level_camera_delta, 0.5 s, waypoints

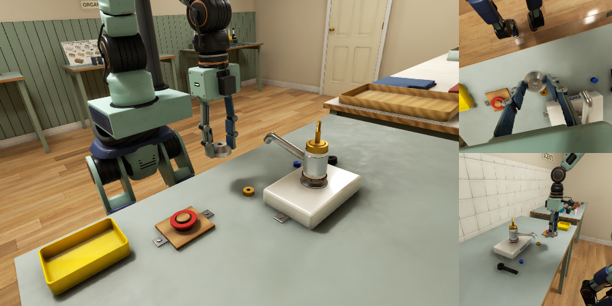R -38 264 587, 0 100 0, 76 0 65, 53. Base. Camera 374, -3 44 90, 100 6 0

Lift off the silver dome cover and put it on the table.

R501585499499500499492 B500500500
